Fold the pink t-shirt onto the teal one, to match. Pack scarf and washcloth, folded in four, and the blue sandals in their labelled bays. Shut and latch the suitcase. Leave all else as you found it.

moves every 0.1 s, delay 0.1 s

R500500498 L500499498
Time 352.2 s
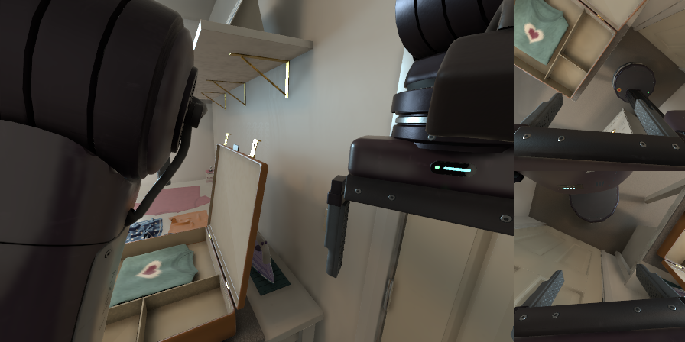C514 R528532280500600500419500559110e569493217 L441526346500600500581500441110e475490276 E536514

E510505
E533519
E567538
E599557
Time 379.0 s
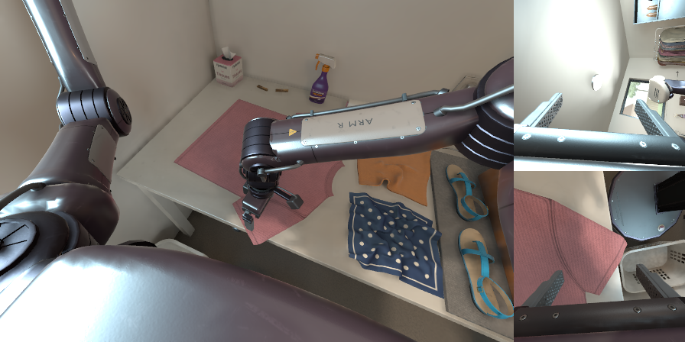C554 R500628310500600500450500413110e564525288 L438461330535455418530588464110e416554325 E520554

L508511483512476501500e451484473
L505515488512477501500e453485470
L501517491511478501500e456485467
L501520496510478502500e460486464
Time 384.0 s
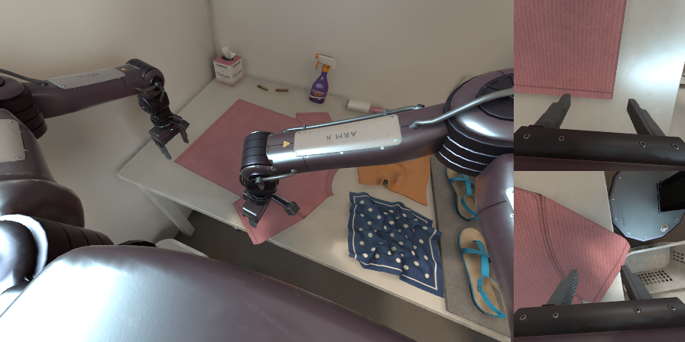C554 R499640310500600500450500413053e561533290 L421641378499600500450500413071e398544313 E520554

R500526498e490513503 L502522500
R500523498501500500500e490511502 L501521499
R500518499e494513502 L500518499e508506507
R501514499 L500513498
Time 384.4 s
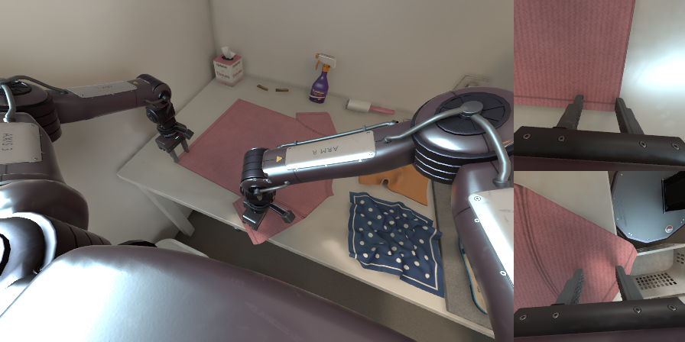C554 R499650310500600500450500413048e558539291 L422650379500600500450499413048e400547316 E520554

R501508499 L501507499
hold
hold
hold
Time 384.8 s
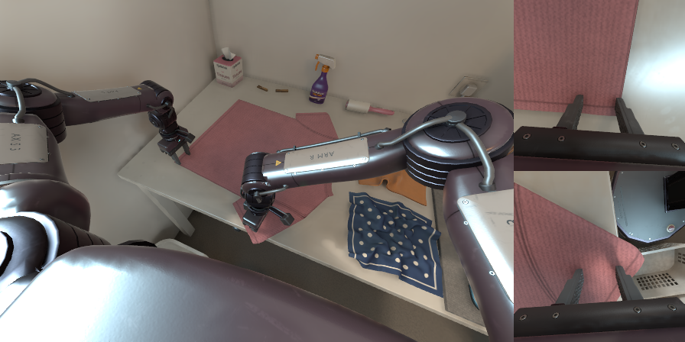C554 R499652310500600501450500413048e558540292 L422652379500600500450500413048e401548317 E520554

hold
hold
hold
R501501498
L500500498
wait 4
R501502498 L500501498
hold
hold
hold
R501502498500500500494 L500501498500500500494
hold
hold
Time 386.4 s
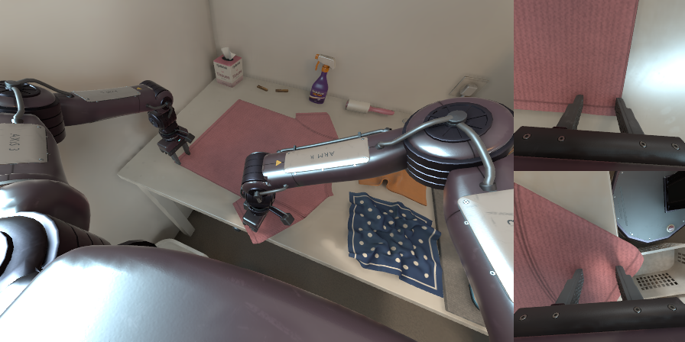C554 R499652310500600501450500413048e558540292 L421652379500600501450501413048e400548316 E520554

hold
L500500498
hold
R501502499500500499495 L500501499500500501496
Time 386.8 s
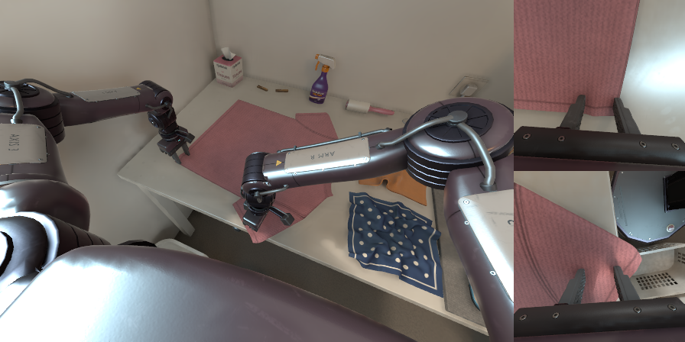C554 R499652310500600501450500413043e558540292 L422652379500600501450501413042e400548316 E520554

hold
hold
hold
R501502499500500500495 L500500498499500500495
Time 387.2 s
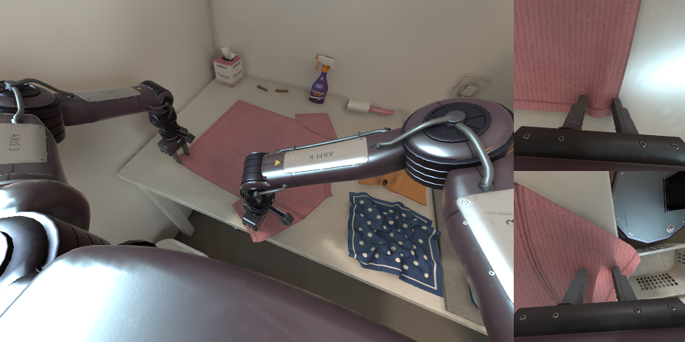C554 R499652310500600500450501413038e557540292 L422652379500600501450501413038e400548316 E520554

hold
L500501498
R501501499
R501501499500500500495 L500501498500500500495
hold
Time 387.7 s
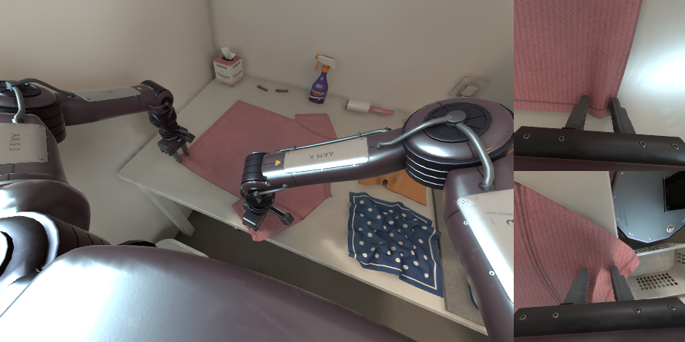C554 R499652310500600500450500413028e557540292 L422652379500600500450500413028e401548316 E520554

hold
hold
R501501498500500500495 L500501498500500501495
hold
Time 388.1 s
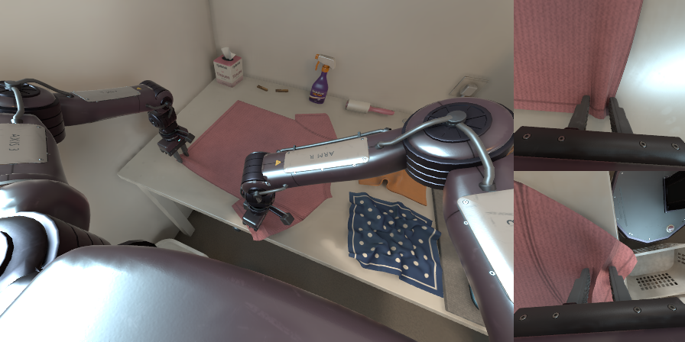C554 R499652310500600500450500413023e558540292 L422652379500600501450501413023e400548316 E520554

R501502499
hold
R501501498500500500495 L499501498499499500495
hold
R501502499
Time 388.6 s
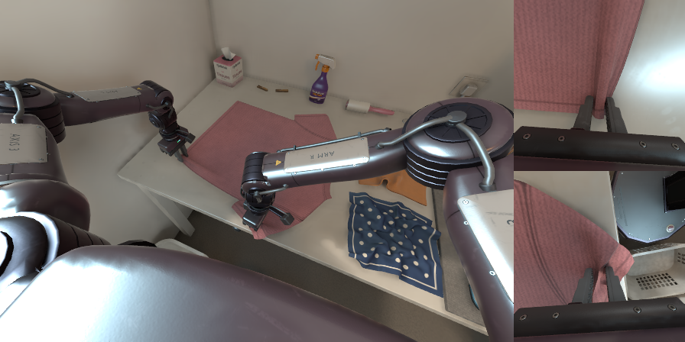C554 R499652310500600500450500413019e558540292 L422652379500600500451500413018e401548316 E520554

hold
R501502499500500499495 L500501498500500501495
hold
hold
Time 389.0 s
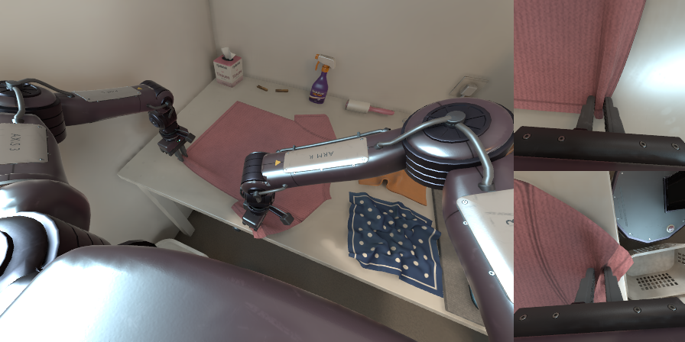C554 R499652310500600500450501413014e557540292 L422652379499600501451500413014e401548316 E520554

hold
R501501498500500500496 L500500498499500500496
hold
R501502499500500500497 L499501498500500500497
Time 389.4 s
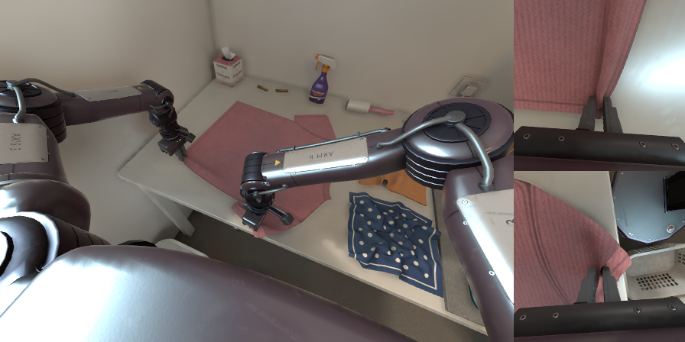C554 R499652310500600500450501413010e557540292 L422652379500600500451500413010e401548316 E520554

L499500497
L499500497
hold
L500501499
hold
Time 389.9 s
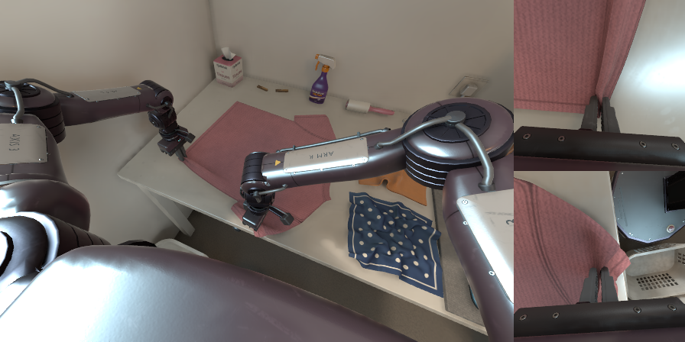C554 R499652310500600500450500413006e557540292 L422652379500600500451500413005e401548316 E520554

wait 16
L500500498
hold
R501502498
L500501498
hold
hold
hold
hold
hold
hold
L500500498
hold
hold
hold
L500501499
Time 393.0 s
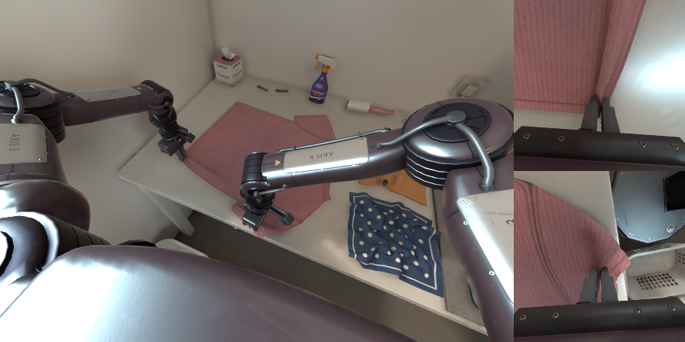C554 R499652310500600501450501413006e557540292 L422652379500600500451500413005e401548316 E520554

hold
L500500498
hold
hold
L499501498
hold
hold
L500500498
hold
hold
L500501498
hold
L500500498
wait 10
R501497497 L498496497500501500500
R500493495 L497493496
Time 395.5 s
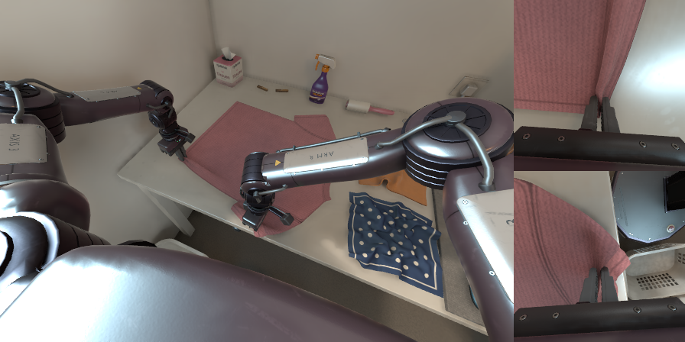C554 R499652310500600500450500413005e558540292 L421652379500600500450500413005e400547316 E520554

R498493493 L497492494499500500495
R497495492 L496494491
R497497491 L495496490500501500500
R496498489 L495497490
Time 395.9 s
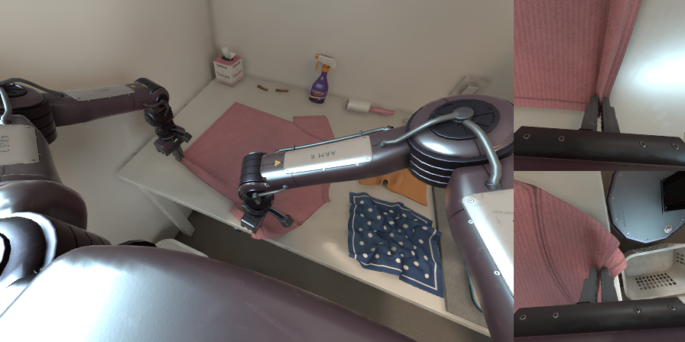C554 R498650307500600500450500413005e558539291 L420650376500600500450500414004e397546313 E520554

R495498488 L494497489
R494498488 L494498488
R494499487 L493498487
R493499486 L493498486
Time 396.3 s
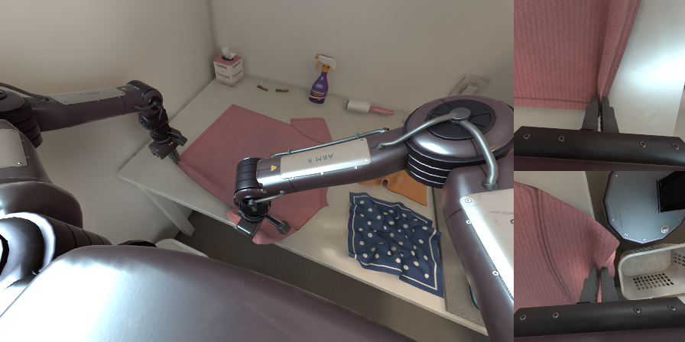C554 R495649302500600500450500413005e557540292 L417649371500600500449500414003e393546309 E520554

R493499485 L493499486
R493499484 L493499485
R492499484e491500500 L492498483
R491499483 L492498482
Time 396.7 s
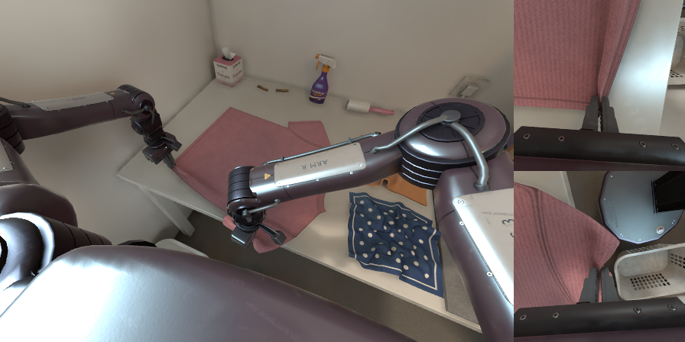C554 R491649296500600500450501413005e554540292 L413648365500600500449500414003e388546303 E520554

R491499483e495509501 L492499483e491498489
R492499484e498515501 L493499484
R494500486e498513501 L494499486
R495500489e495507500 L495499489
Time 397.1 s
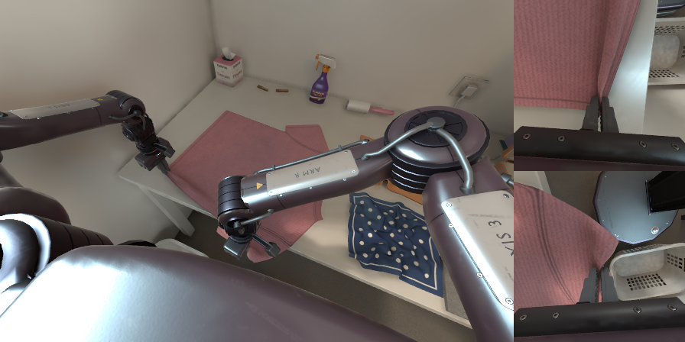C554 R488649290500600500450500413005e553545292 L410649359500600500449500414003e383546298 E520554

R497500494e495501500
hold
hold
L501499498
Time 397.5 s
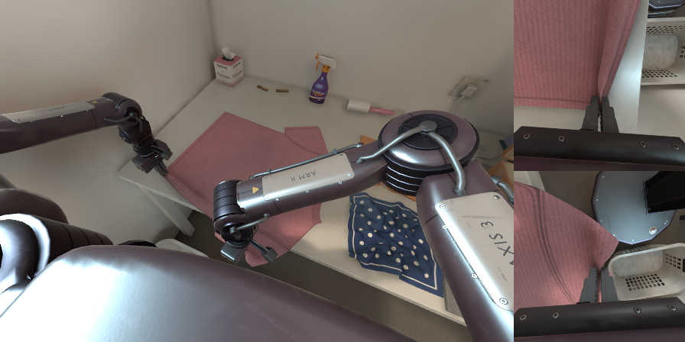C554 R487649288500600500450500413005e552545292 L409649358500600500449500414003e383546297 E520554

hold
hold
L500499499
hold
hold
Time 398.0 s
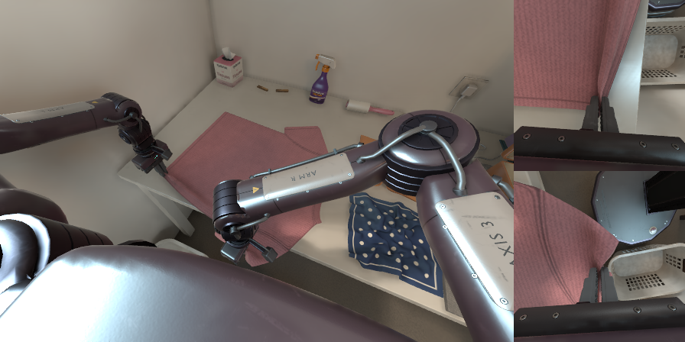C554 R487649289500600500450500413005e552545292 L409649357500600500449500414003e383546296 E520554

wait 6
R501493499499500501500 L501496499500499501500
R502486501 L501494500499499501500
R503482503499500501500 L502492500499500501500
R504479505 L503491501499500501500
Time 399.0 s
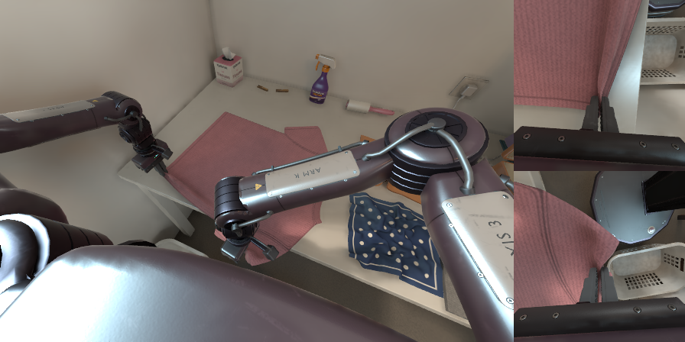C554 R487645289499600499450499413005e554542292 L409648358499600499450498413003e383546297 E520554

R505479506499500501500 L503491502498500501500
R505480507498500501500 L503491502498499501500
R506482509 L503492502498499502500
R507483511499500500500 L503493504
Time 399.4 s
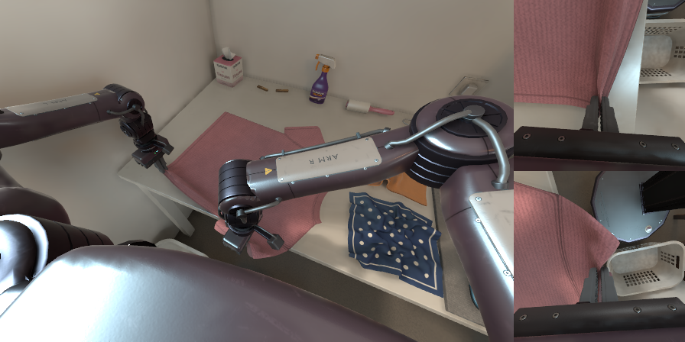C554 R490635293498600497450496414005e559538291 L411644359497600496451495413003e385545300 E520554

R508484513 L504493505498500501500
R510485514499500501500 L504493505498500501500
R510487516e509489497 L504494505498500501500
R511489516499500501500 L505495506498500501500
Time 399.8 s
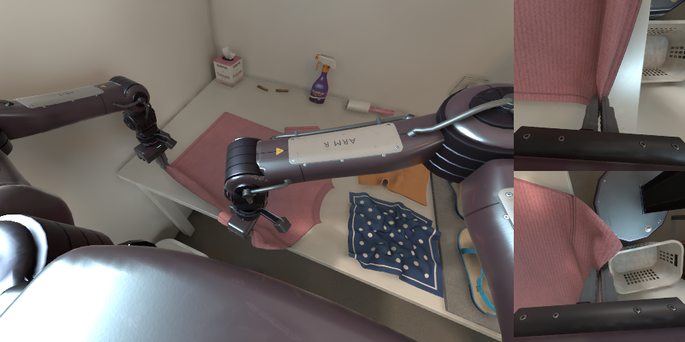C554 R493630299497600495450495414005e564534290 L412642361496600493451492413003e388544304 E520554

R511490516 L505496506
R511492517499500500500 L504496506499500501500
R511493517499500500500 L504496506499500501500
R511494517 L505497506498500501500
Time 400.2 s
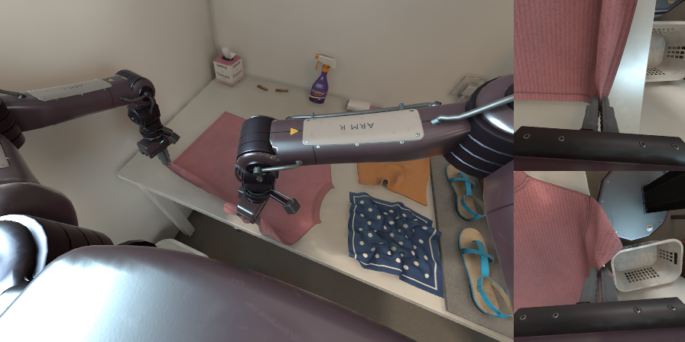C554 R497626307497600494450493414005e566531289 L413640365495599491451489414003e392544308 E520554

R511495518499500501500 L505497506498500501500
R512495518 L505497507499500501500
R512496518 L505497507499500501500
R511498518500500500500 L505498506498500502500
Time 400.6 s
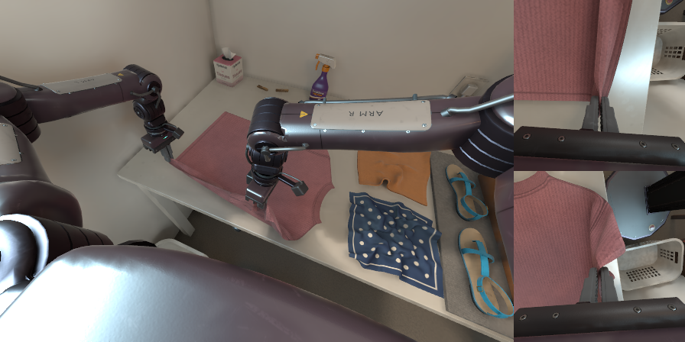C554 R502624315495600492450491414005e568530288 L415639368493599488451487414003e396543312 E520554

R511499518499500501500 L505499506
R512500518 L505500506499500501500
R512502518e495499501 L505500507499500501500
R512503518499500500500 L505499507498500501500
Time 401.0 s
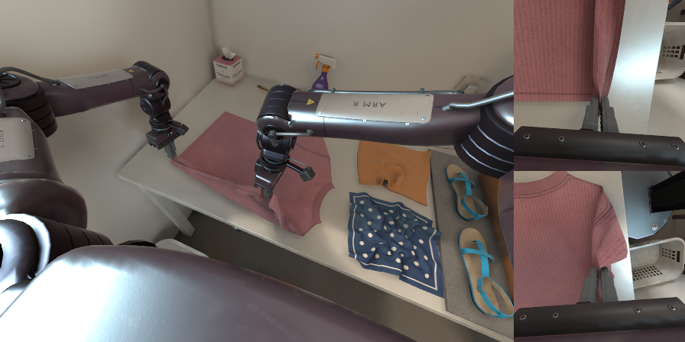C554 R507624324494599491450490414005e568530288 L417639371492599486451484414003e402543317 E520554

R511504518 L504500506498500501500
R511505518 L504501506
R511505517500501501500 L504501506499500501500
R511506516499501501500 L505501506498500501500
